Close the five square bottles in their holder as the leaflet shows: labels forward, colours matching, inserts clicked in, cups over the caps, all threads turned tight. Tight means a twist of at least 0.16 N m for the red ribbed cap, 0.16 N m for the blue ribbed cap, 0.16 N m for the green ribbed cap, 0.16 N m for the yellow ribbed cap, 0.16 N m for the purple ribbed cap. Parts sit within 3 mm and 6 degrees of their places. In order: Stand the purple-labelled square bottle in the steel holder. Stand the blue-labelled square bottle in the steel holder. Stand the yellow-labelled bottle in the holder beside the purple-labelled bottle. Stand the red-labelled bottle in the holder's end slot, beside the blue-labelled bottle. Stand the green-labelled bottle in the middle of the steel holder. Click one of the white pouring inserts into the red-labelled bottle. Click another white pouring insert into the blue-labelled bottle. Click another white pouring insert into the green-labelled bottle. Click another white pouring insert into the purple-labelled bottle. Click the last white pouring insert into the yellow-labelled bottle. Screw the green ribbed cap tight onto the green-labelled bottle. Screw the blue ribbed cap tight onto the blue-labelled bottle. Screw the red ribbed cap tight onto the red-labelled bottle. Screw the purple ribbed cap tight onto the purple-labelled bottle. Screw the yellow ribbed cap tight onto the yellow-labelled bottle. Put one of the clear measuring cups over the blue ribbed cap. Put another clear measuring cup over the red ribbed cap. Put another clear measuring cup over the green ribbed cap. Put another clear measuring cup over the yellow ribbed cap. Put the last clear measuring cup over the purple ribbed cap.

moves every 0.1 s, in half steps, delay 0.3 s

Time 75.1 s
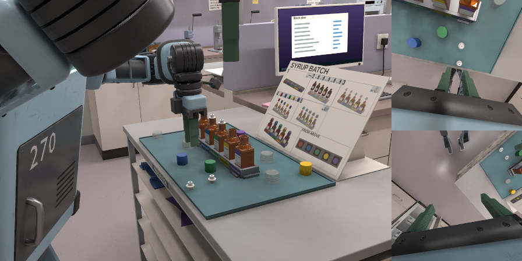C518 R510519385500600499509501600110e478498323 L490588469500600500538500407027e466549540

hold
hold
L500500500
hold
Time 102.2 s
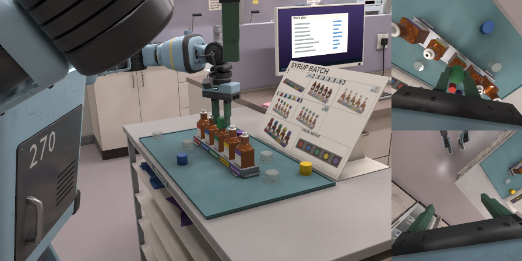C518 R510519385500600499509501600110e478497323 L514587520500600500442500581031e444535554

L501500502502578499500
L502500501502554499510
L502500499500528500509
L500500500
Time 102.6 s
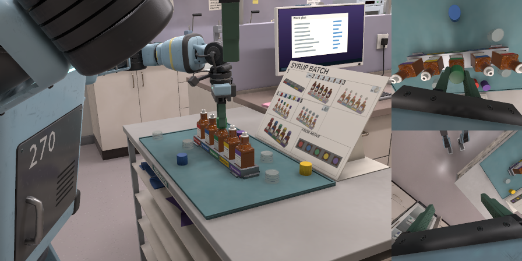C518 R510519385500600499509501600110e478497323 L514587520500600500507500600031e444535554

hold
L500500500502492499500
L500500500500456500500
L500500500500418500500
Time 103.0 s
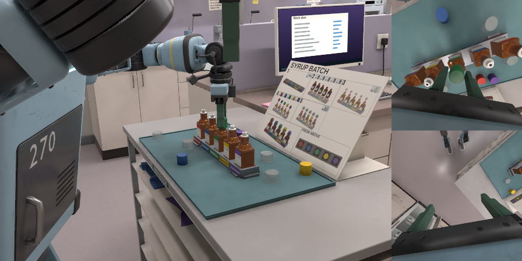C518 R510519385500600499509501600110e478497323 L514587521500600500520500598040e444535554

L500500500500400500500
L499500498500398500500
L500500500500396500500e497492503
L500500500500396500500
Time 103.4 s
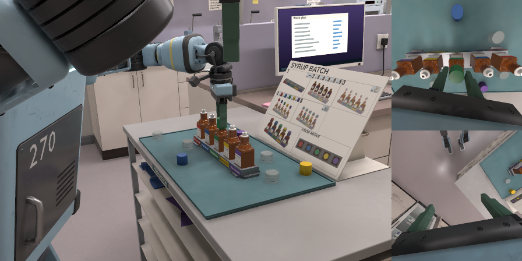C518 R510519385500600499509501600110e478497323 L514587520500600500470500595040e444535554

L500500500499396498500
L500500500498396501500
L500500500498396501500
L500500500500396500500
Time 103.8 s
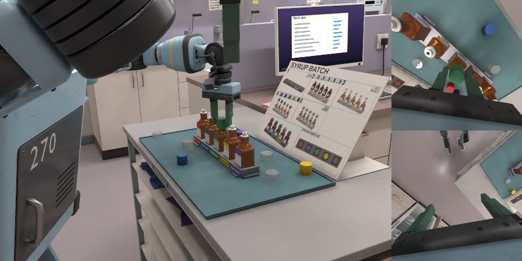C518 R510518385500600499509500600110e478498323 L514587520500600500412500547040e444534554

L500500500500396500500
L500500500500396500500
L500500500500396500500
L500500500500398500500
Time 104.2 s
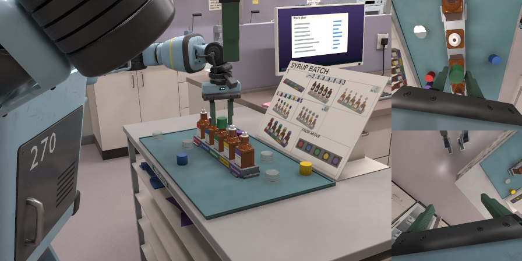C518 R510519385500600499509501600110e478498323 L514587520500600500404500472040e444535554

L500500500500396500500
L500500500500396500500
L500500500499396498500
L500500500499400498500e498494501
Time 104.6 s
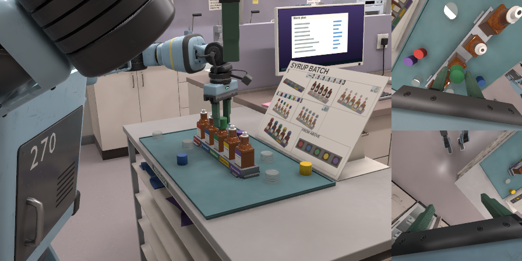C518 R510519385500600499509501600110e478498323 L514587520500600500450500413040e444535554

L500500500498422501500
L500498500498446501500
L500502500500472500500
hold
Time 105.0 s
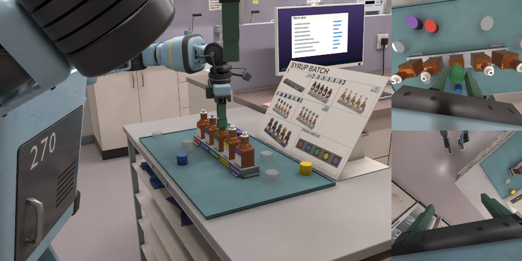C518 R510518385500600499509501600110e478497323 L514587520500600500518500402040e444534554

hold
L500500500500500500480
hold
hold
hold
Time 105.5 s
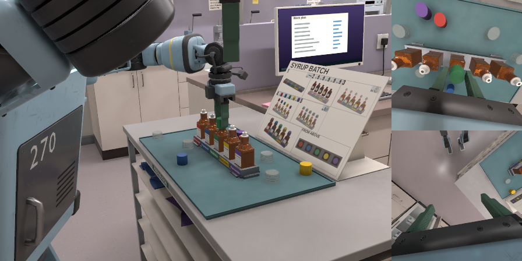C518 R510519385500600499509501600110e478498323 L514587520500600500530500405040e444534554

L500500500500508500500
L500500500500544500500
L500500500500582500500
L500500500500600500500
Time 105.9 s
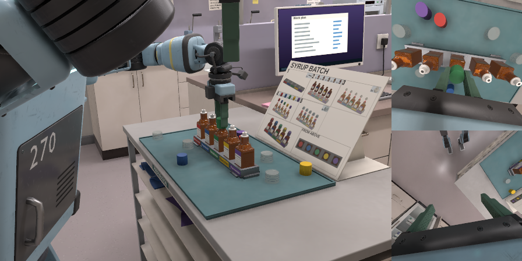C518 R510519385500600499509501600110e478498323 L514587520500600500529500404031e444534554

L500500500502604499500
L500500500502604499500
L501500502502604499500
L501500502500604500500
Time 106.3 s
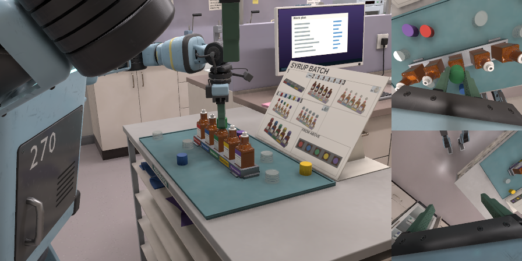C518 R510519385500600499509501600110e478498323 L514587520500600500471500404031e444535554

L501500502502604499500
L500500500502604499500e500494500
L500500500502604499500
L500500500502604499500
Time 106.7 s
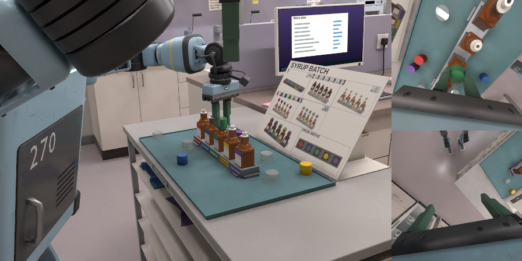C518 R510519385500600499509501600110e478498323 L514587520500600499412499452031e444535554

L501500502500604500500
L501500502500604500500
L500500500501604498500
L500500500501604498500
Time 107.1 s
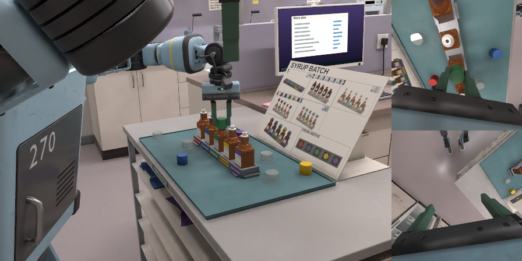C518 R510519385500600499509501600110e478498323 L514587520500600500404500527031e444534554

L502500499500604500500
L502500499500604500500
L502500499501600498500
L500500500499578498500
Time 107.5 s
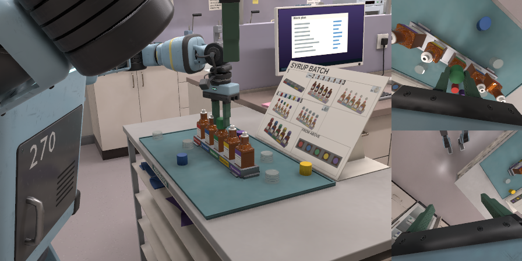C518 R510519385500600499509501600110e478497323 L514587520500600500450500586031e444535554

L500500500499554498500
L500500500499530498500
hold
hold
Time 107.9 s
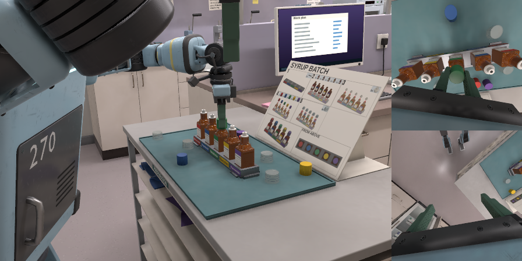C518 R510519385500600499509501600110e478497323 L514587520500600500510500599031e444535554

L500500500500504500515
hold
hold
hold
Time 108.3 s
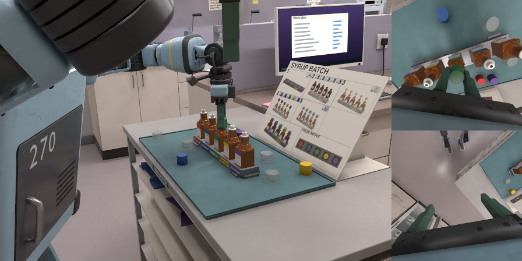C518 R510519385500600499509501600110e478497323 L514587520500600500518500598031e444535554

L500496500501498502504
L500482500501494502500
L498464499500486500500
L491440496500458500500
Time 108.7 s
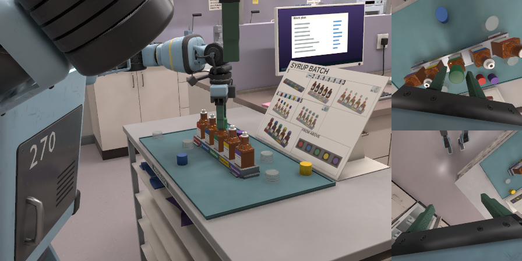C518 R510519385500600499509501600110e478497323 L514587520500600500520500598050e444535554

L479426493500428500500e491478505
L470432490500410500500
L461446486498404501500
L451462483498402501500
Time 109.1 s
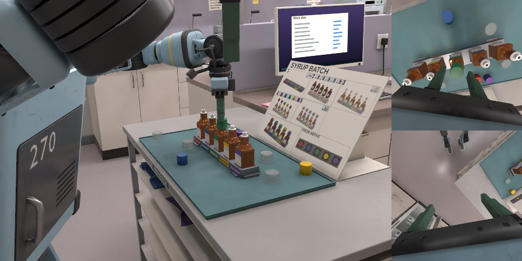C518 R510519385500600499509501600110e478498323 L513577520500600500497500600050e444532554

L444476481498400501500
L440490480499400502500
L440502480499400502500
L442516479500400500500
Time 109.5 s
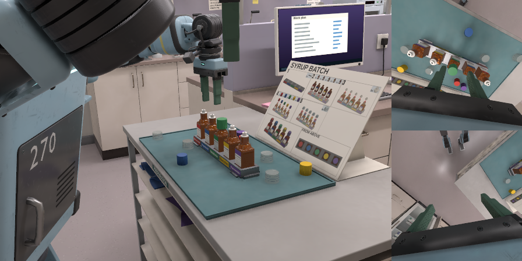C518 R510518385500600499509500600110e478498323 L504567517501600500432500574050e438530556

L447530482500400500500
L456542485498400501500
L465552487498400501500
L474558491498400501500
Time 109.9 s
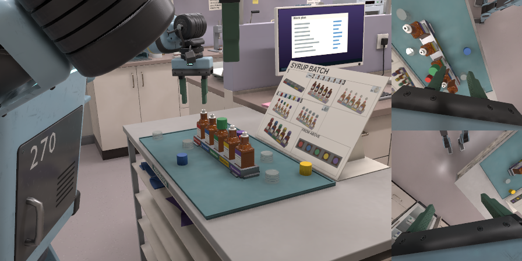C518 R510519385500600499509500600110e478498323 L491568512501600501400501509050e429528558

L482564495498402501500
L486578496498410501500
L491588496500424500500
L495574497500454500500
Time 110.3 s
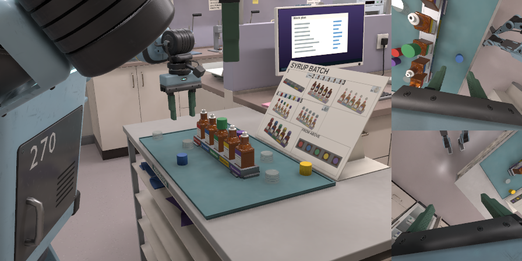C518 R510519385500600499509500600110e478498323 L484580510500600500421500439050e423527558

L498550499
L500524500500498500500
L500508500
hold
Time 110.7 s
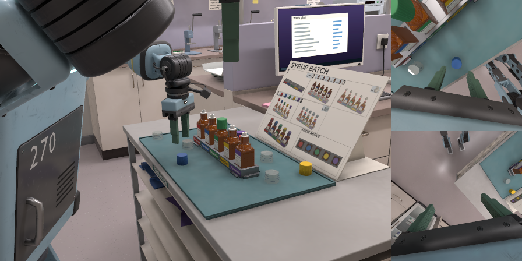C518 R510519385500600499509501600110e478498323 L482596509500600500456500410050e424528558

hold
hold
L501514502
L501532502
L500546500
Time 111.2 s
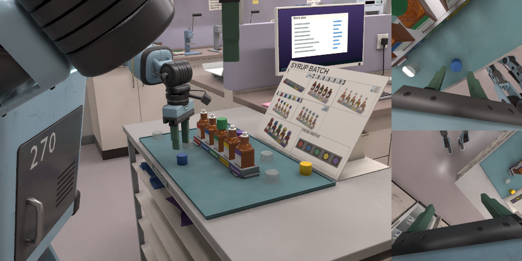C518 R510519385500600499509501600110e478498323 L482598509500600500456500410050e424528558

L502550499
L500540500
L500524500
L500512500
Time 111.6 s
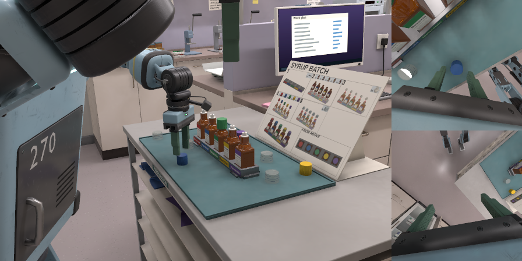C518 R510519385500600499509501600110e478498323 L482606509500600500456500410050e426530558

hold
hold
L500498500500500500470
hold
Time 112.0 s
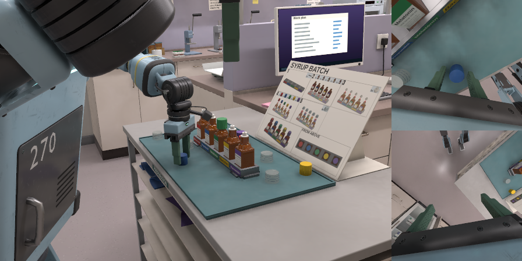C518 R510518385500600499509501600110e478498323 L482611509500600500456500410050e427531558

hold
hold
hold
hold
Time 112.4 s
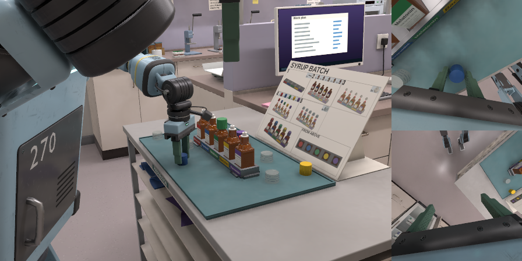C518 R510519385500600499509501600110e478498323 L482610509500600500456500410031e427531558

L500482500
L500460500500494500500
L502432501500468500500e482492503
L502412501500438500500e482492501
L503414503500418500500e487494499
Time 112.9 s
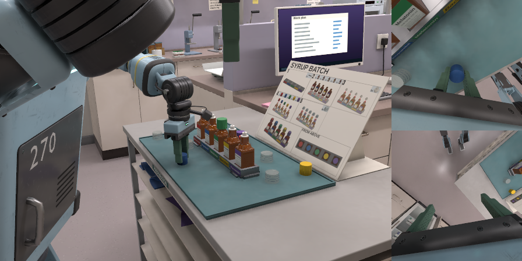C518 R510519385500600499509501600110e478498323 L482608509500600500456500410030e426530558

L504424505498406501500e490498501
L507434509499400502500e498498499
L511434509499400502500
L512438513501400502500
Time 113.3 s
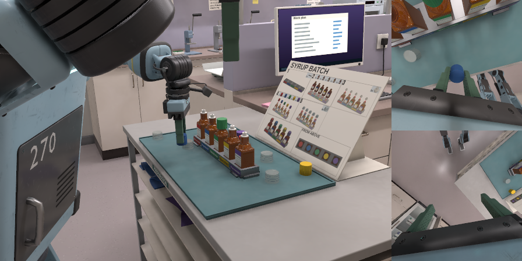C518 R510518385500600499509500600110e478498323 L483590510501600500503500400030e422528558

L518434518500400500500
L521440523500400500500
L527446528500400500500
L535458536501400502500
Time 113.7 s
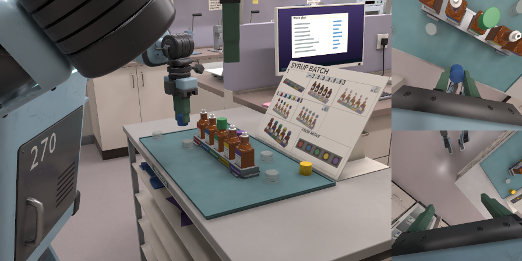C518 R510518385500600499509501600110e478498323 L485576513500600500570500429030e423527558

L541470542499402502500
L543484548500402500500
L546494551500402500500
L554500559500406500500
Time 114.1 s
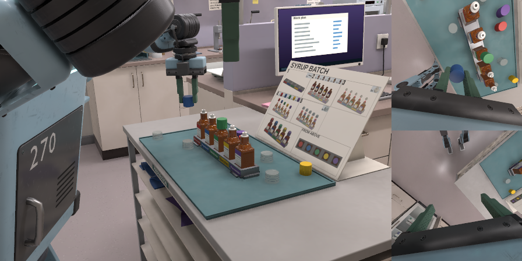C518 R510519385500600499509501600110e478498323 L492565519500600500600500495030e427528558

L557502563502418499500
L545512549502448499500
L527518530502478499500
L512514513502494499500
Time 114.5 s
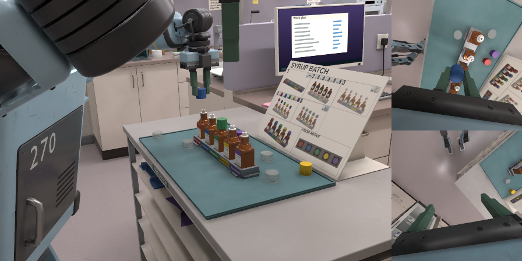C518 R510518385500600499509501600110e478498323 L502564531500600499579501561030e433529557

L503504503
hold
hold
hold
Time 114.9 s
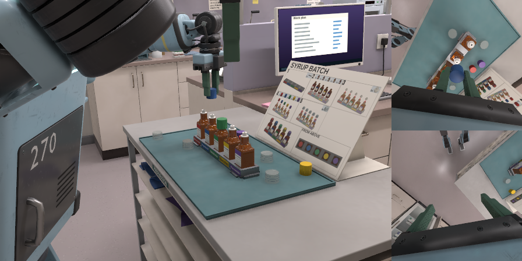C518 R510519385500600499509501600110e478498323 L508567537500600500568500574030e435530556

L500518500
L500538500
L498560501
L500572500
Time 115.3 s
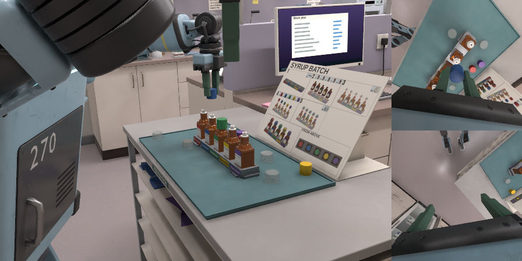C518 R510518385500600499509501600110e478498323 L508568537500600500568500574030e435530556

L500560500
L500538500
L500524500
L499520498
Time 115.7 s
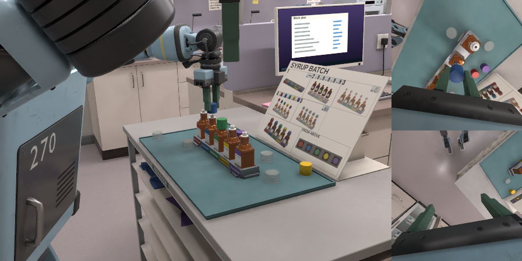C518 R510519385500600499509501600110e478498323 L508581537499600500568500573030e433531557

hold
L500504500
hold
hold
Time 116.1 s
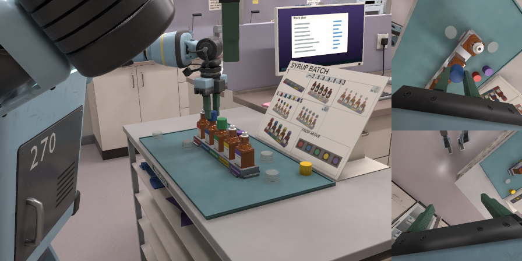C518 R510518385500600499509500600110e478498323 L507585537500600501568500574030e433531557

L500504500499546498500
L500504500500592500500
L500504500500610500500
L500504500500612500500
L500504500500612500500
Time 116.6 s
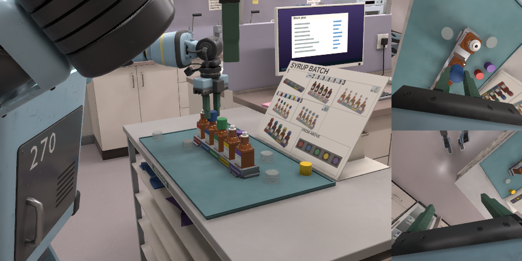C518 R510519385500600499509500600110e478498323 L507585537500600500588500548030e433531557

L500504500500614500500
L500504500500614500500
L501504502500612500500
L501504502500612500500
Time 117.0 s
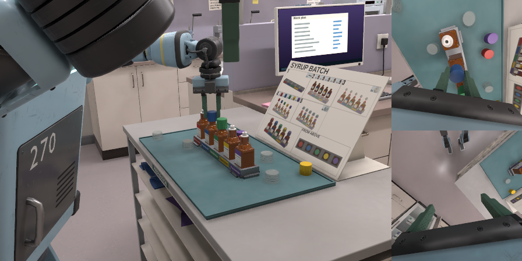C518 R510519385500600499509500600110e478498323 L507585536500600500595500468030e433531557

L500504500500614500500
L500504500502614499500
L500504500502612499500
L501504502500612500500
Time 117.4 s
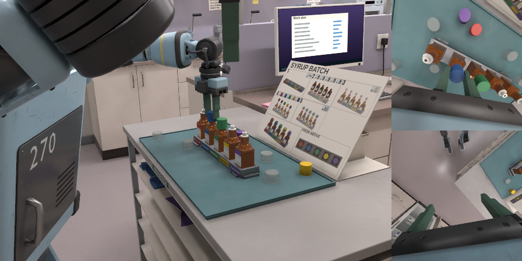C518 R510519385500600499509500600110e478498323 L507585536500600500541500409030e433531557

L501504502500614500500
L500504500502614499500
L500504500502612499500
L501504502502612499500
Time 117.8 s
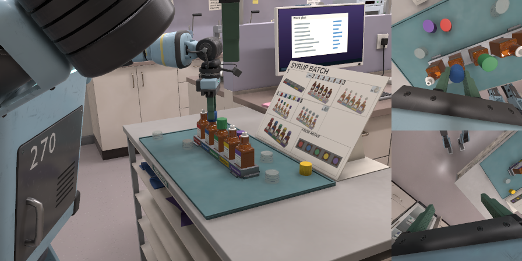C518 R510519385500600499509500600110e478498323 L507585536500600499460499408030e433531557

L501504502500614500500
L501504502502614499500
L500504500502612499500
L501504502502612499500
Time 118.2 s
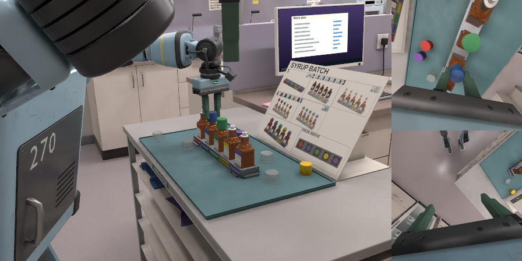C518 R510519385500600499509500600110e478498323 L507585536500600500406500467030e433531557

L501504502500614500500
L501504502500614500500
L500504500501612498500
L500504500501612498500
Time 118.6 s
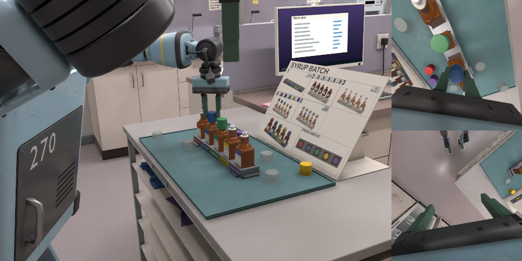C518 R510519385500600499509500600110e478498323 L507586537500600500412500547030e433531557

L502504499500610500500
L502504501500586500500
L500504500500560500510
L500504500499532498500
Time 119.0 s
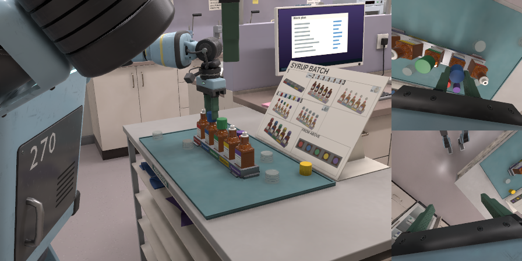C518 R510518385500600499509500600110e478498323 L507586537500600500474500597030e433531557

hold
hold
L500500500500492500500
L500500500500458500500
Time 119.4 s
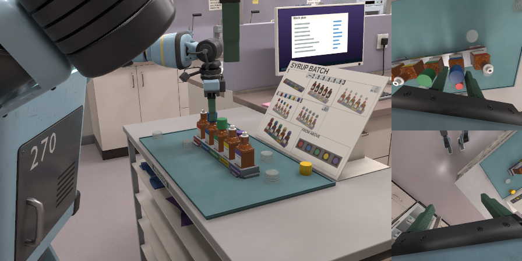C518 R510518385500600499509501600110e478498323 L507586537500600500501500600040e433531557

L500500500500420500500
L500500500500400500500
L500500500498396501500
L502500499498396501500
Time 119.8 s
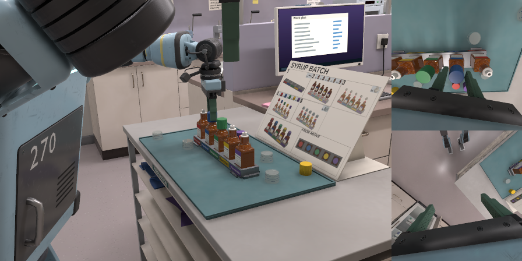C518 R510518385500600499509501600110e478498323 L507586537500600500471500596040e433531557

L502500499500396500500
L500500500500396500500
L498500501500396500500
L500500500498396501500
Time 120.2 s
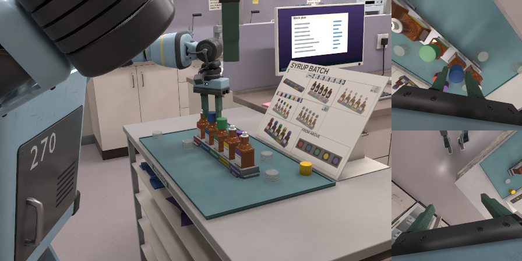C518 R510518385500600499509501600110e478498323 L508586537500600500413500549040e433531557

L500500500498396501500
L500500500500396500500
L500500500500396500500
L500500500500396500500
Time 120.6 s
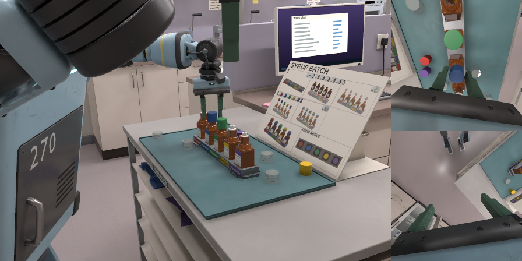C518 R510518385500600499509501600110e478498323 L508586537500600500404500474040e433531557

L500500500500396500500
L500500500500396500500
L500500500500396500500
L500500500500396500500
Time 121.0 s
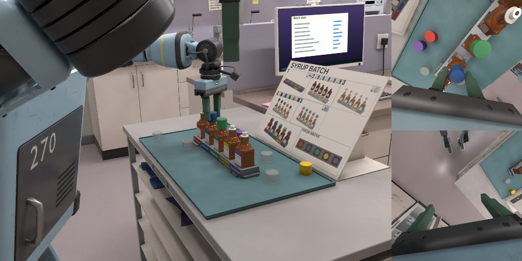C518 R510519385500600499509501600110e478498323 L507586537500600500450500414040e433531557

L500502500500402500500
L500502500500422500500
L500500500500446500500
L500498500500472500500
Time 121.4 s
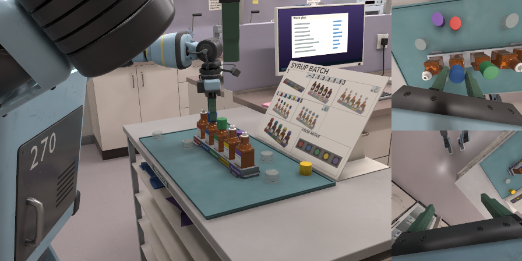C518 R510519385500600499509501600110e478498323 L507586537500600500523500403040e433531557

hold
L500500500
L500500500499500498480
hold
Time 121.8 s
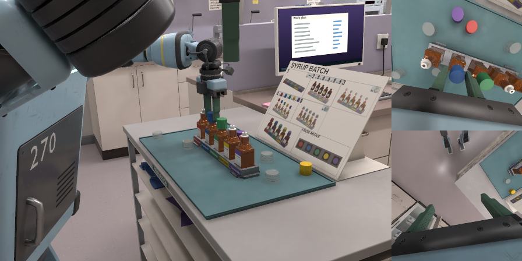C518 R510519385500600499509501600110e478498323 L507586537500600500547500412040e433531557

hold
hold
hold
hold
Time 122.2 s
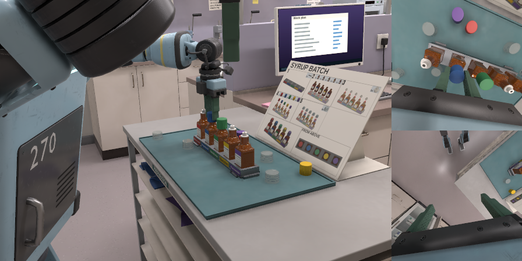C518 R510519385500600499509501600110e478498323 L507586537500600500547500412031e433531557

L500500500501544502500
L500502500501586502500
L500502500500602500500
L498502501500604500500
L498502501500604500500
L500502500502604499500
